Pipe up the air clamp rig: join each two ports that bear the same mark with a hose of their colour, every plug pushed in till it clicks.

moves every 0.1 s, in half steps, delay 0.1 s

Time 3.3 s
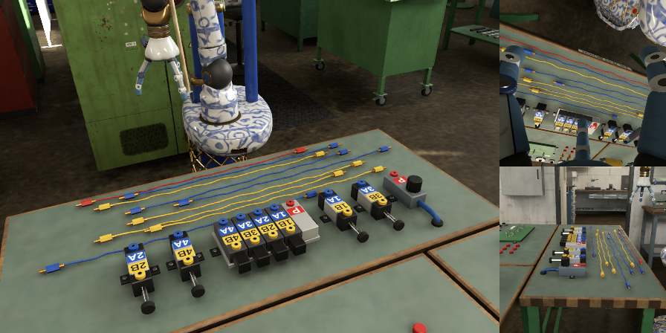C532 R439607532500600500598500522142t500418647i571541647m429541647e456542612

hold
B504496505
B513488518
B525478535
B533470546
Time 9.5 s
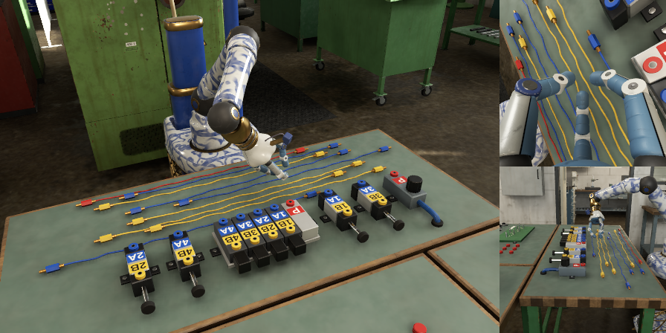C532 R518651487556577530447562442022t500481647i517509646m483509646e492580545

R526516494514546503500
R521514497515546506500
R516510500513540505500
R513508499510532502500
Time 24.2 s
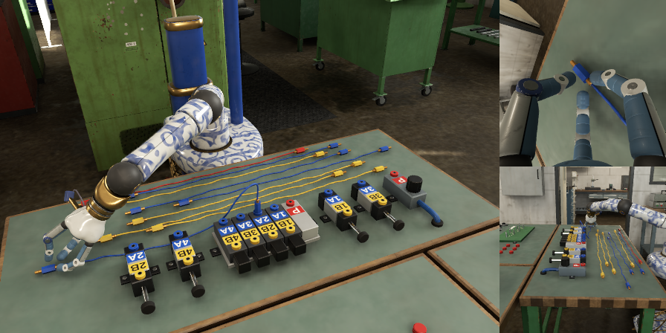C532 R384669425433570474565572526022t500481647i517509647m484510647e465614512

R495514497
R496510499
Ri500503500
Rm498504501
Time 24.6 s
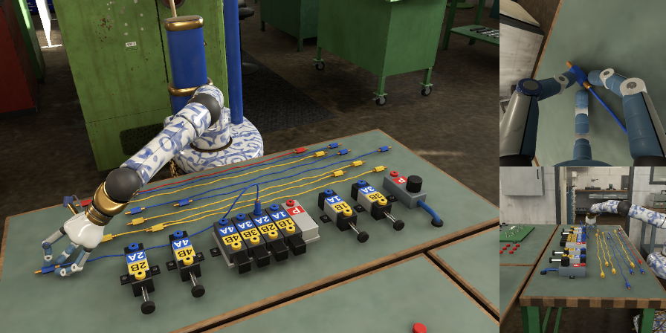C532 R383672425433569474565572525019t500481647i516506646m485507646e464616512

Ri500505501
Rt500502500i490497500m510497500
Ri485495494m515494494
Rt500501500i487496495
Ri493500497m508500496
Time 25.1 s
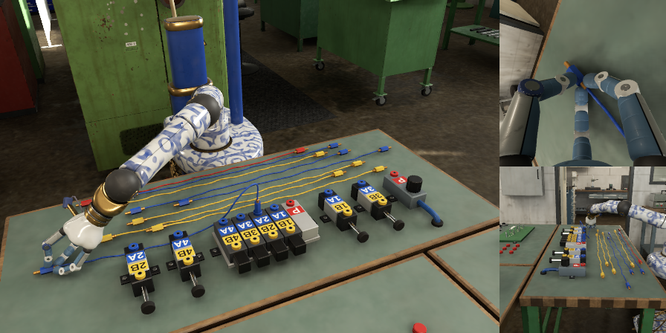C532 R383673425433570474565572525009t500483647i510503645m491503645e464616512

Ri493502498
hold
Ri494502498
hold
hold
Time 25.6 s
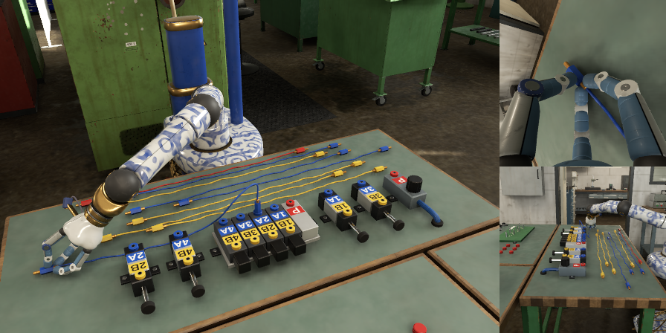C532 R383672425433569474565572525009t500483647i510503645m491503645e464616511

hold
R500488500
R502476500499502496500
R504474501494510488500
R506478501490518479500
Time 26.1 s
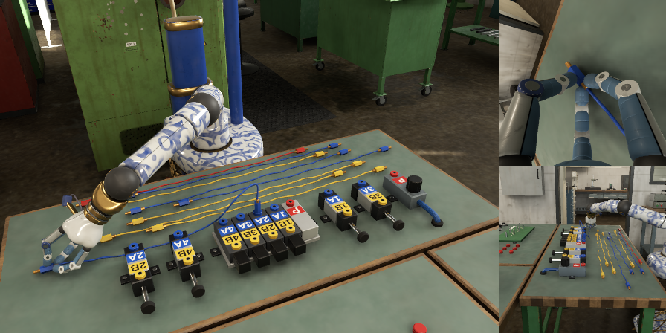C532 R383670425434570474566571525010t500483647i510505645m491504645e463615512

R512478501486524470500
R518474502485526466500
R524472503484526463500
R528472504484528463500
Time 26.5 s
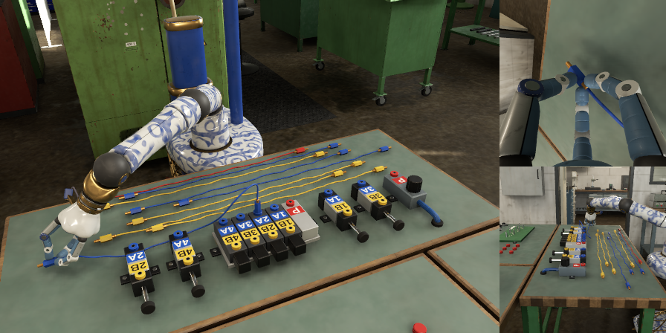C532 R386666425444580477581558507010t500483647i511505645m491504645e456612513

R532470505484528463500
R538470505484528461500
R542470506484528461500
R543470508486528464500
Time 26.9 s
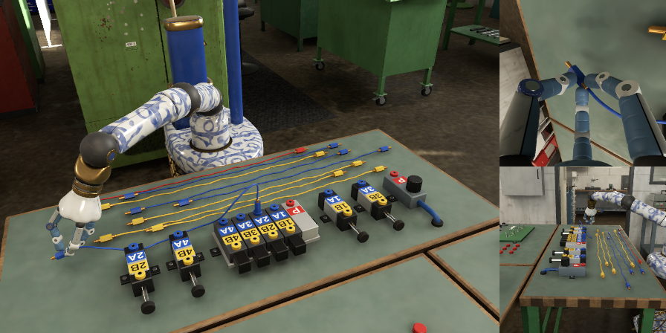C532 R394660426463590477593534484010t500483647i511505645m491504645e450608515

R545470508486526464500
R546472506484526463500
R546474506484528463500e510466517
R548474507484528463500
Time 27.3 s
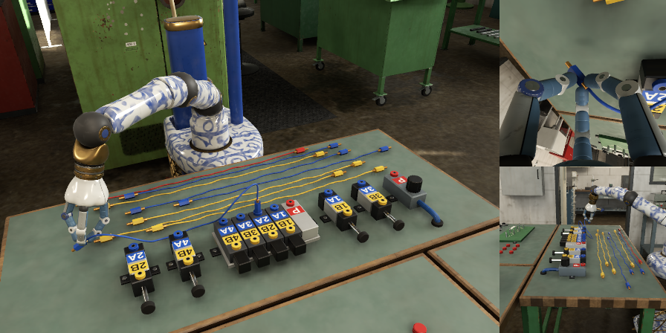C532 R404654427482594472592506462010t500483647i511505645m491504645e449601518

R548476507484528463500
R545478508484528463500
R541482508486528464500
R539484507486526462500
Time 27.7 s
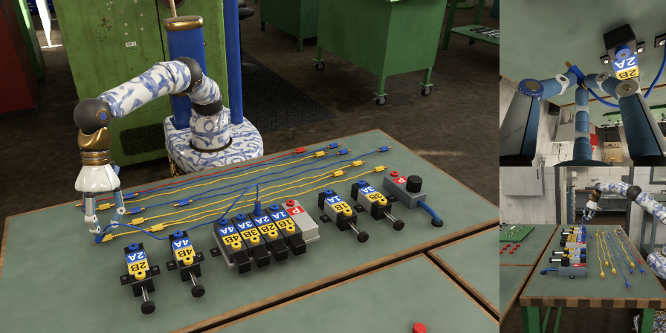C532 R414648428500593463580477445010t500483647i511505645m491504645e453593523

R537488507484526463500
R536490506484528463500
R530494505484528463500
R521500505486526464500
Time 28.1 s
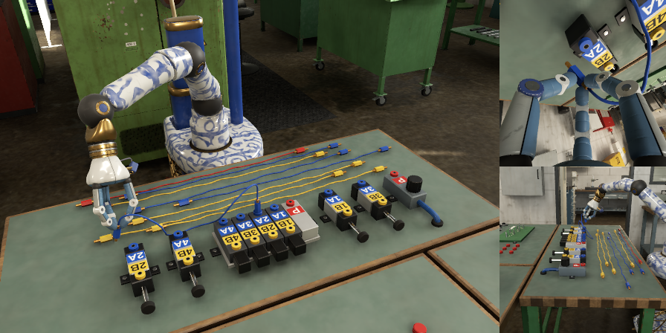C532 R423645429516586451558452434010t500483647i511505645m491504645e455585530

R515504506487522468500
R510506502489518475500
R506506501491514484500
R504506501496508491500
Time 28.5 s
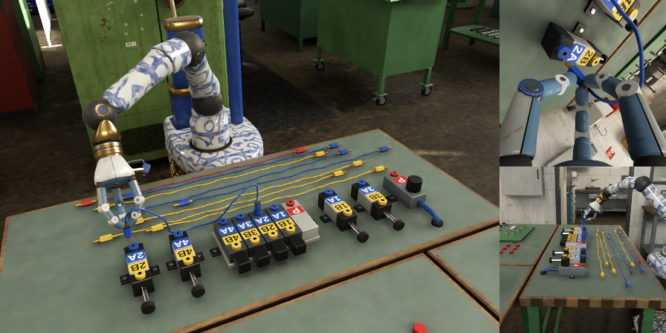C532 R427646429525576440533435432010t500483647i511505645m491504645e454580534

R502504500499502496500
R500502500
R500500500500500500500
hold
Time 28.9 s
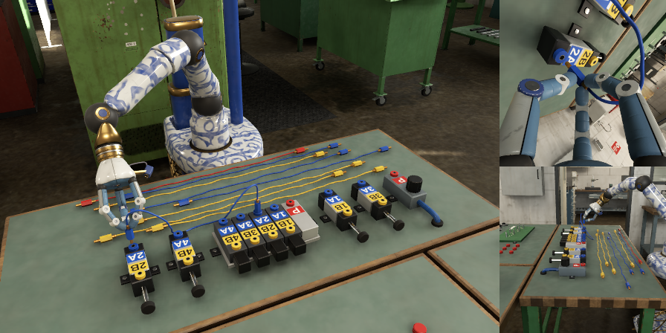C532 R427647429526573437527432432010t500483647i511505645m491504645e454579535

R500500502
R502504509e507496504
R505506515e511492507
R504508509498500500500
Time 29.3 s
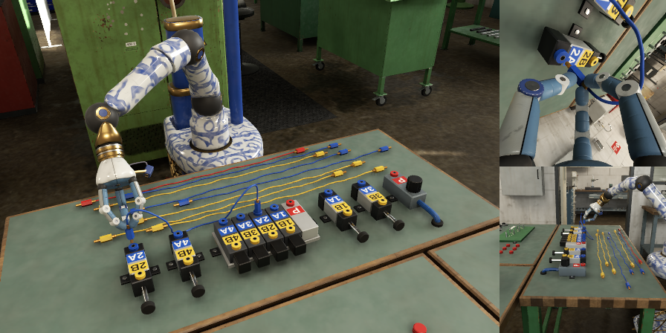C532 R428647430526573437527432432010t500483647i511505645m491504645e454579535

R498508500
R497508495
R499508494
R499508496
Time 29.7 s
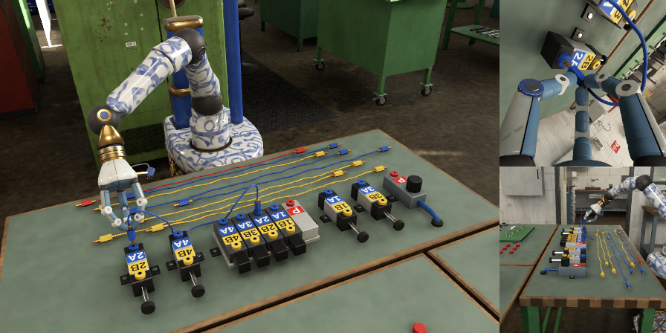C532 R428649431526573436527431433010t500483647i511505645m491504645e455578535

R498508500
R500504502
hold
hold
